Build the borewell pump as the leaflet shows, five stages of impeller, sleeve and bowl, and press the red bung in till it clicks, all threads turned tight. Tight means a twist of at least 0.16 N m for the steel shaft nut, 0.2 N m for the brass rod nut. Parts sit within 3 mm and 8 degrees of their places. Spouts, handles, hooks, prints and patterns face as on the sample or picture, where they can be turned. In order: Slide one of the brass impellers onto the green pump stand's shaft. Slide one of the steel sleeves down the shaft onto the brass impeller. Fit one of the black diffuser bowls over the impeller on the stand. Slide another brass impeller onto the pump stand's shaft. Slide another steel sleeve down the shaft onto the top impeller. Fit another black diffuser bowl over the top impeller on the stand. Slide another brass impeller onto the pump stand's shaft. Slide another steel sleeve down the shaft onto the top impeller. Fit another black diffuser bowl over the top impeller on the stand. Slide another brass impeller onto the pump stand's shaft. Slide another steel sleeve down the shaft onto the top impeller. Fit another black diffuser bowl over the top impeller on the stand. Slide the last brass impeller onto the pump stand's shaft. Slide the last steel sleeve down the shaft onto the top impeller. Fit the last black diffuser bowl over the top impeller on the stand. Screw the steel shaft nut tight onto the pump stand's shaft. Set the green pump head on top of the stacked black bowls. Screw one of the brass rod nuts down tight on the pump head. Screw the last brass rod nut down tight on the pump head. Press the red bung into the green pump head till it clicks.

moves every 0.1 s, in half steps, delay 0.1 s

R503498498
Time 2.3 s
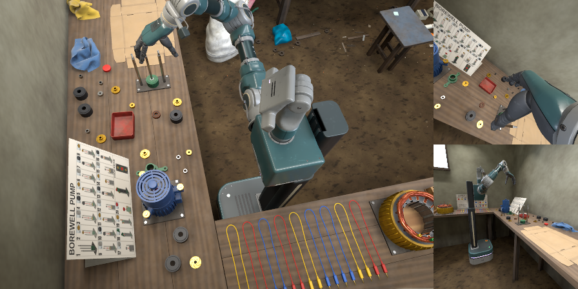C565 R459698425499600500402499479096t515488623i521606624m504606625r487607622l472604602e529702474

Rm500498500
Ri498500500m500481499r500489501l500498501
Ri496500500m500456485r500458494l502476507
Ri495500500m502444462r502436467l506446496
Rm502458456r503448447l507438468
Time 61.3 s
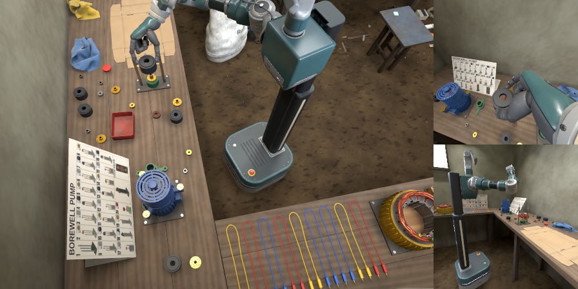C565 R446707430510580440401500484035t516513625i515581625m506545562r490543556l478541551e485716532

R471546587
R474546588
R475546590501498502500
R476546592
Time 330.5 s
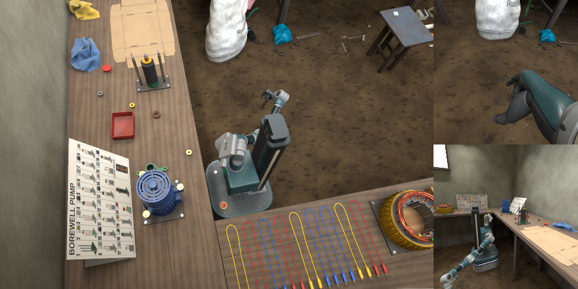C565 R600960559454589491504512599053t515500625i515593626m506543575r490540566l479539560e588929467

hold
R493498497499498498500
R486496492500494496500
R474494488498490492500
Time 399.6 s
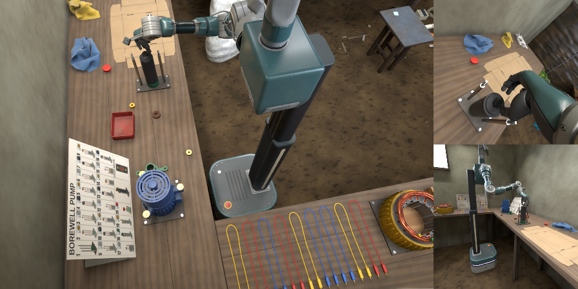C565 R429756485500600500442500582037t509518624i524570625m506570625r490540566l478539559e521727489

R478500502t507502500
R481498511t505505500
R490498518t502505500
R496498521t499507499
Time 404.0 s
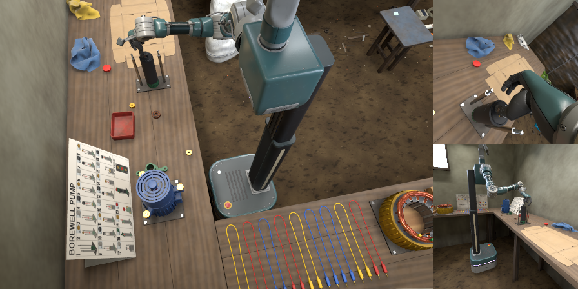C565 R423757487500600500443500582031t519524625i524570625m506570625r490540566l479539559e518726489

R520498518t494503499
R523498507t496499500
R524500497t497496501
R522500489t498495501
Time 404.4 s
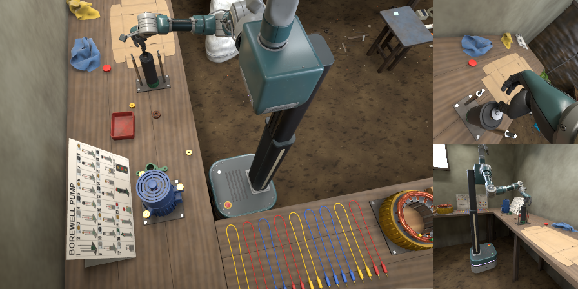C565 R427757491500600500443500582024t514531623i524570625m506570625r490540566l479539559e522725491

R520500483t499492501
R514500477t500490502
R507500473t502488502
R499502471t504488502
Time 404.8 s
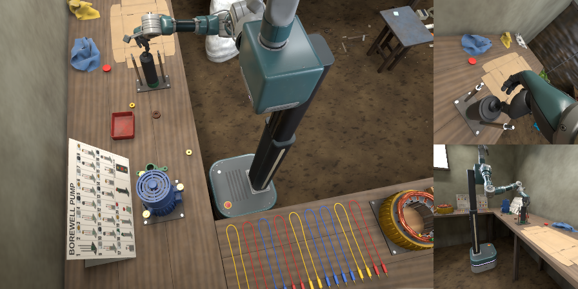C565 R430757488500600500443500582025t510529623i524570625m506570625r490540566l479539559e523726490

R487502475t507489502
R478500483t509494501
R475498494t508499501
R478500506t505503500
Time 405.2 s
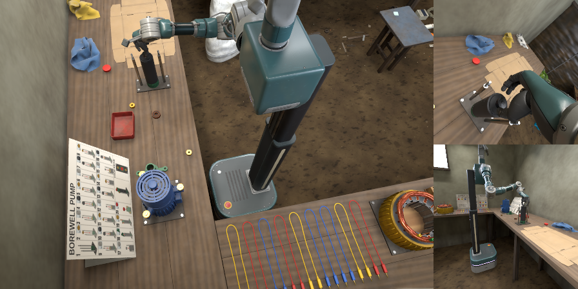C565 R427757484500600500442500582039t516515625i524570625m506570625r490540566l479539559e519727488

R485500514t500505500
R492498519t497507499
R501498521t496507499
R511498522t494507499e511488514
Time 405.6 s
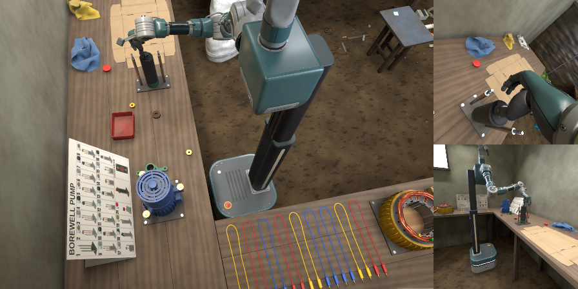C565 R423757487500600499442500582036t520518625i524570625m506570625r490540566l479539559e518726489

R519498519t493506499
R527500514t490504499
R530500503t489499500
R529500490t491495500
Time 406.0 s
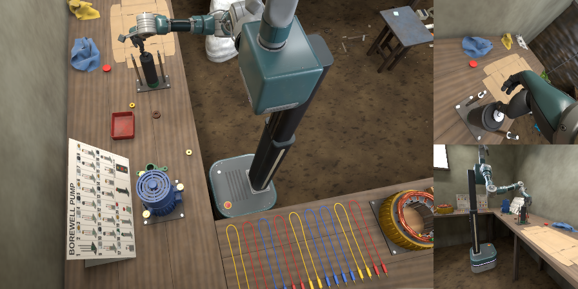C565 R426757491500600500443500582025t516530623i524570625m506570625r490540566l479539559e522725491

R521500480t495493501
R513500476t499493501
R504500476t501494501
R497500476t504495501
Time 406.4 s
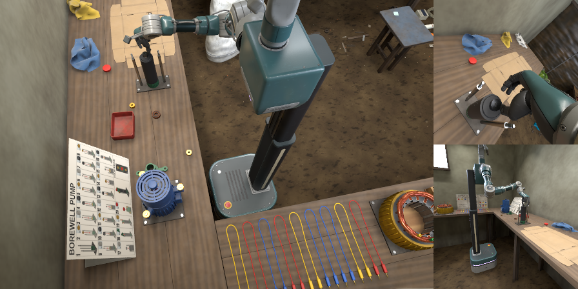C565 R430757488500600500443500582031t508524624i524570625m506570625r490540566l479539559e523726490

R488498479t506497501
R480498486t507500501
R477498497t508503500
R478500506t506505500
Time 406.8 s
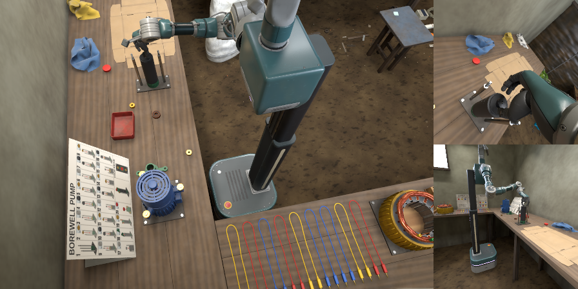C565 R427757484500600500442500582039t512516625i524570625m506570625r490540566l479539559e519727488

R483500515t505508499
R490498522t502510499
R500498523t499509499
R510498524t497507499
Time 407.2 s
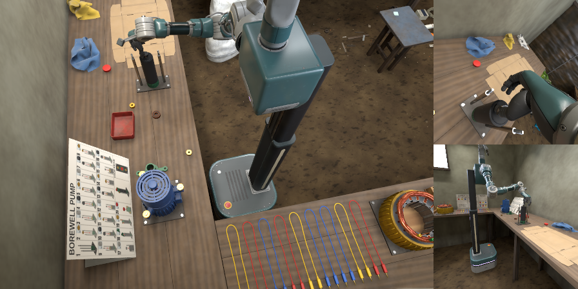C565 R423757487500600499442500582034t521520625i524570625m506570625r490540566l479539559e518726489

R519500519t494505499
R525500511t493501500
R528500500t493497500
R527500491t494494501e519496508
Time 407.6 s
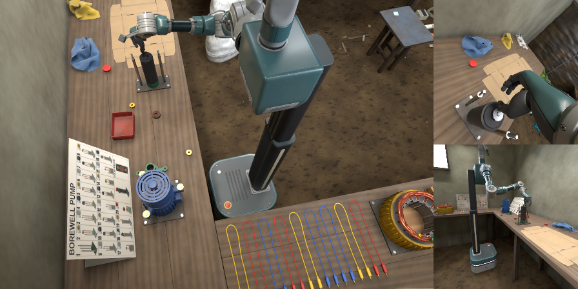C565 R426757491500600500443500582023t518531623i524570625m506570625r490540566l479539559e522726490

R522502482t495491501
R516502476t497487502
R507500473t501488502
R499502471t504486503
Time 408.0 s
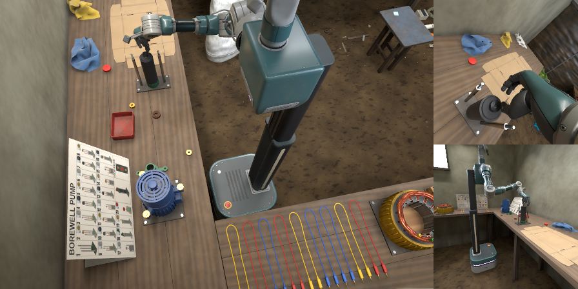C565 R430757488500600500443500582025t509530622i524570625m506570625r490540566l479539559e523726490

R497500472t507490502
R506500471t508496501
R513500478t505500500
Rt501506500
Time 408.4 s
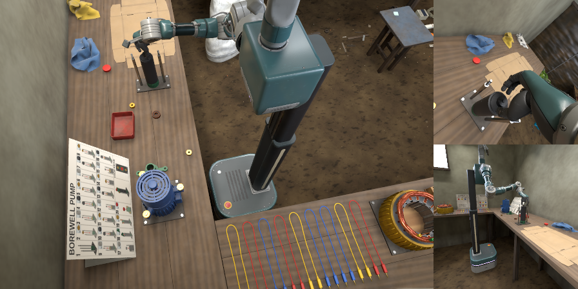C565 R430757482500600500442500582038t515516625i524570625m506570625r490540566l479539559e522727489

hold
R503498498t499506500
hold
R502498496500478500500t500503499i499501500
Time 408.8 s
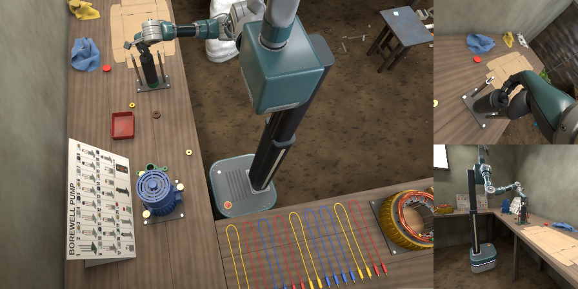C565 R431757482500600500443500582032t515523625i524570625m506570625r490540566l479539559e523727489

R502498499500440500500t501515496i499495499m500493498r500500499l500500499
R505498501500410500500t500503500i500499501m500498500r499500500l501500500e559434567
R504498500498398501500t500509498i500497500m500496499r500500499
R503498498499396503500t501521493i499491498m500491497r500500497l500500498
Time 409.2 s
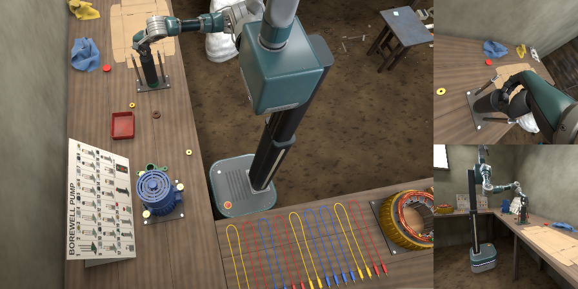C565 R431757482501600500413501549023t516529624i524568625m506567625r490540566l479539559e532716500

R502498496499398503500t499496501i500499500m500501501r500500501l500500501
R501496497499420503500r500500501l500500501
R499496498499458503500t497491502i500502501
hold
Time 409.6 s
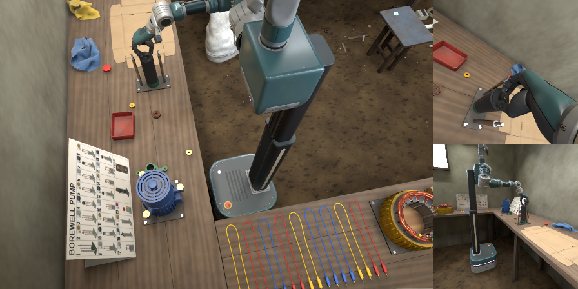C565 R431757482500600501401500488024t515528624i524567625m506567626r490540566l479539559e534703508

Rt500499500
hold
hold
hold
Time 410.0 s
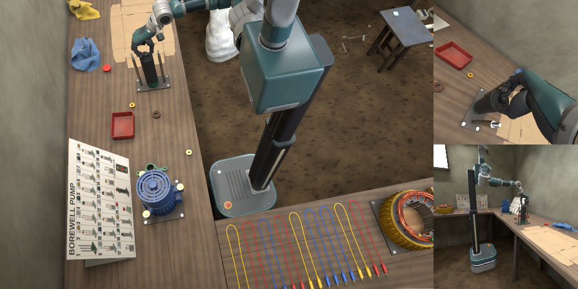C565 R431757482499600500401499486027t515526625i523568626m506567626r490540566l479539560e534703508

R503500501t500501500
hold
R503500498
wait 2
Rt500504500i500496500m500496500
Rt500506500i500494500m500494500
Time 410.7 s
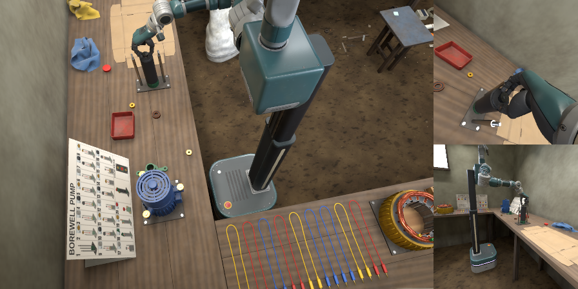C565 R431757482499600500401499486026t515526625i523568626m506567626r490540566l479539560e535703508

Rt500506500i500494500
Rt500501499i500498499m500498499
Rt501512496i499494498m500494497r500500499l500500499
Rt502523492i498489496m500489495r500500497l500500497
Rt503530488i498485495m499485493l501500497
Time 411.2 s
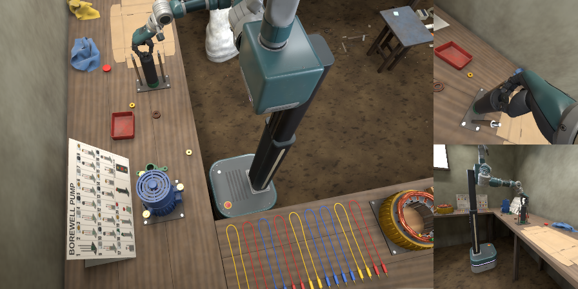C565 R431758482499600500401500486019t515530624i524564626m506565626r490540565l479539559e535703508

Rr500500497
R502498499499502498500i498485494m499485493r500500497l501501498
R502498499499514498500i497485495l500500498
R500498500500530500500r500500497l500500498
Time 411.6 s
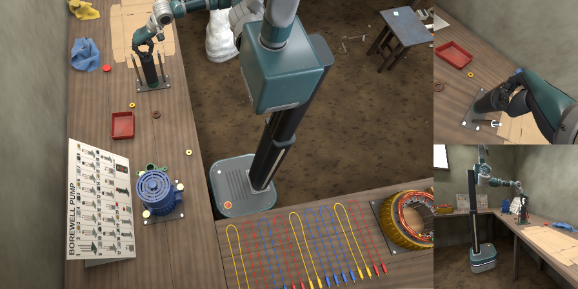C565 R431758482500600500401500488016t514532624i525562625m505564625r490540562l479540556e535703508

R500498500501538502500r500500497l500500498
R500498500502538499500
R501498502502526499500i498488496m501484493r500501498l500501498
hold
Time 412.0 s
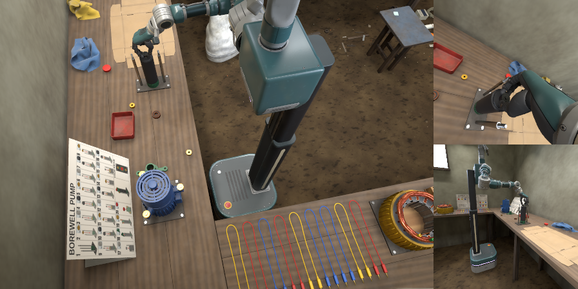C565 R431758481500600500401500511014t515533624i524560625m505565625r490540559l479540553e534709504

hold
Ri497490496r500501499l500501499
R502498503500502500500
R502498503500514500500
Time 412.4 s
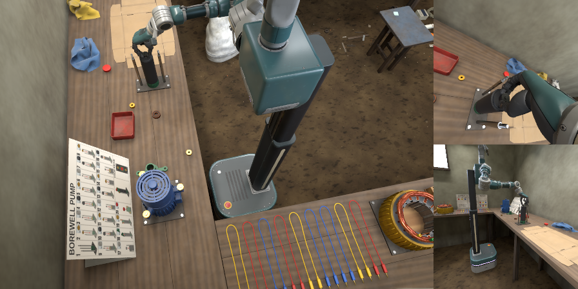C565 R431758481500600500401500514015t515533624i524560625m507565625r490541557l478541552e534710504

R502498503501526502500r499501499l500501499
R502498503503532501500
R502498503502530499500
R503498505500520500500
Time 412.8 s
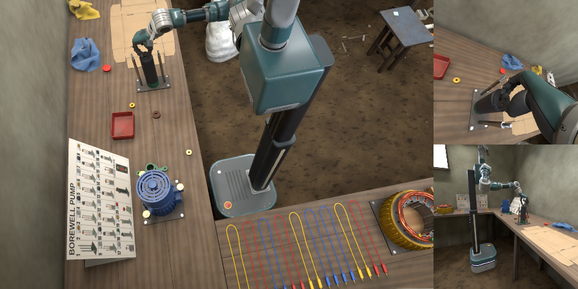C565 R431758481500600500405500532015t513533624i523560625m508565626r490542556l478542551e533714501

R503498505500510500500t507527489m497482492r500501499
hold
hold
R504498507502514499500
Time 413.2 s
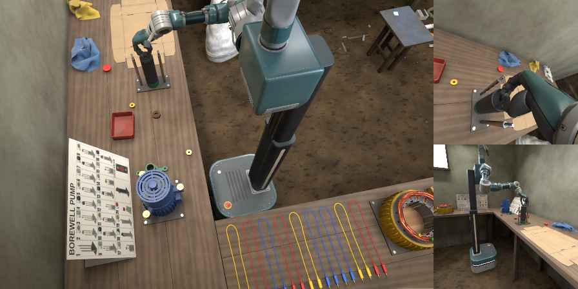C565 R431758481500600499406500535015t513533624i523559625m506566626r490543556l478542551e533715500

R504498507502528499500e489512490
R504498507502534499500
R504498507503532501500t509527489
R506498506503522501500
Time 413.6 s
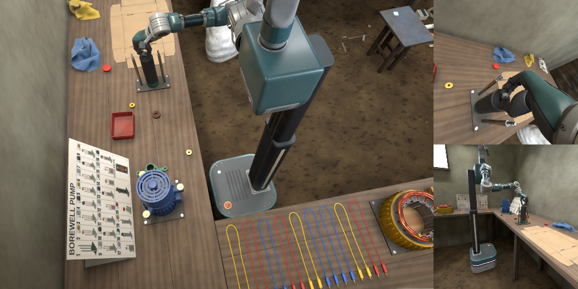C565 R431758481500600500415500552015t512533624i524560625m505565625r490543556l478542551e531718498

hold
R503498505
hold
R503498505500504500500t510528489
R503498505500514500500
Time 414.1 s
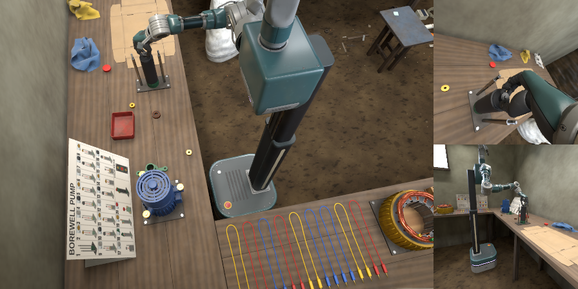C565 R431758481499600500417500555015t512533624i524560625m505564625r490543556l478542551e530719497

R503498505502524499500
R503498505502528499500
R504498502502528499500t511528488i497488496
R505498504500520500500
